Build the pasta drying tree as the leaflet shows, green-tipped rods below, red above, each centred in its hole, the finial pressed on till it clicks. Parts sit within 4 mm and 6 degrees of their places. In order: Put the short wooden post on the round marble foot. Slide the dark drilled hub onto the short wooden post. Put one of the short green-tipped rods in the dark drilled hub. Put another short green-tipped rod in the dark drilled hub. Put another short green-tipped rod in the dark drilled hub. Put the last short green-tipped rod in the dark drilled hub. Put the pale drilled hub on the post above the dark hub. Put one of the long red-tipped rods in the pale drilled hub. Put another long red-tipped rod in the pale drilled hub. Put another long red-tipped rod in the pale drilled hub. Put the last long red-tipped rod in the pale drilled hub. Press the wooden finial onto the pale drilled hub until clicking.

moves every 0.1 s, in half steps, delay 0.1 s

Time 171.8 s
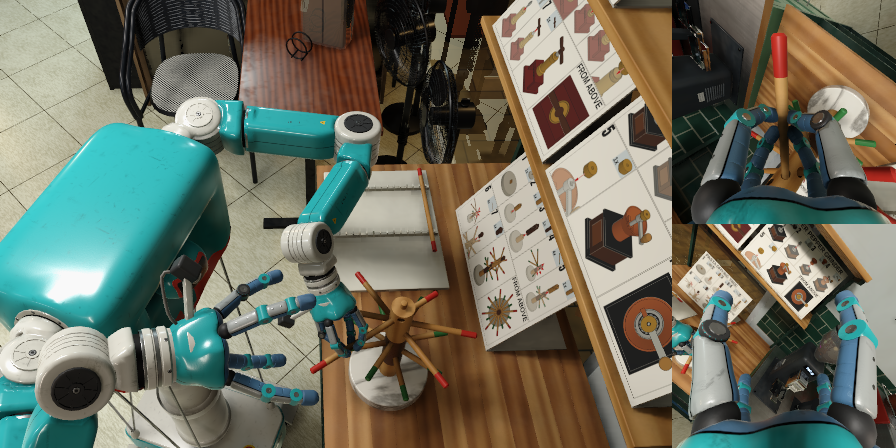C552 R494643323591524533532508406126t500427623i572500623m500572623r428500623e422682261 L516738367535579450411545508013t500512623i515500623m500486622r487500622e515701463

L541496530
L536496527
L526498520
L511496509
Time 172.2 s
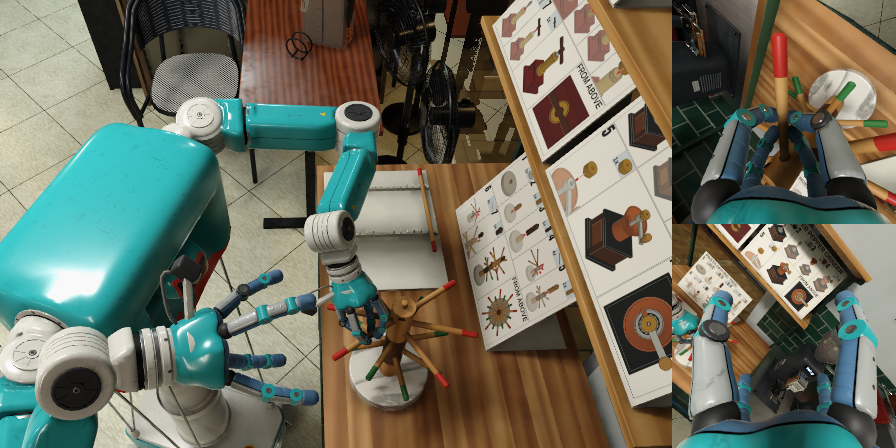C552 R494643323591524533532508406126t500427623i572500623m500572623r428500623e422682261 L524737372535579450411545508013t500512623i515500623m500486622r487500622e515702470

hold
hold
hold
L496498500
hold
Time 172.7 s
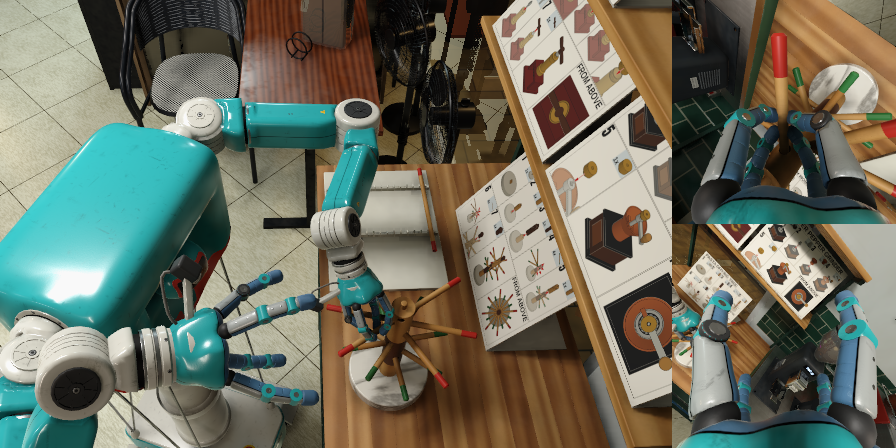C552 R494643323591524533532508406126t500427623i572500623m500572623r428500623e422682261 L525737373535579450411545508013t500512623i515500623m500486622r487500622e515702471

L496498498
hold
hold
L497496501
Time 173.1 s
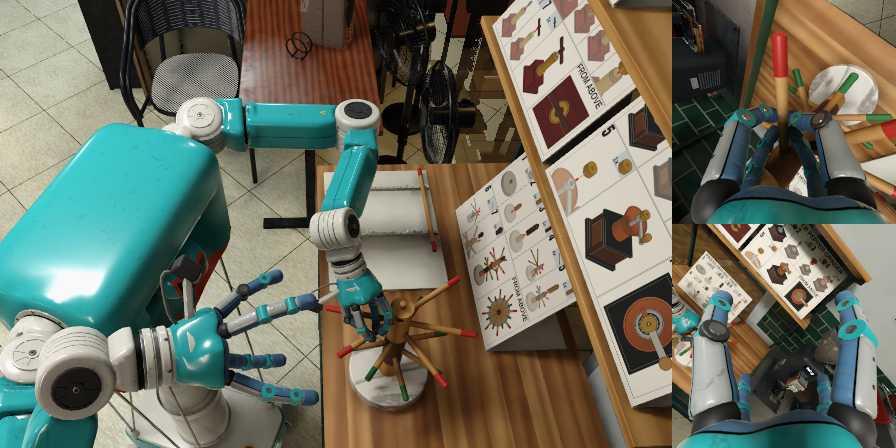C552 R494643323591524533532508406126t500427623i572500623m500572623r428500623e422682261 L524738372535579450411545508013t500512623i515500623m500486622r487500622e515702470

hold
hold
Lt500492496i488500495m500512495r510500495
Lt500501500i499500500m500501500r501500500
Lt500501500i501500500m500499500r499500500
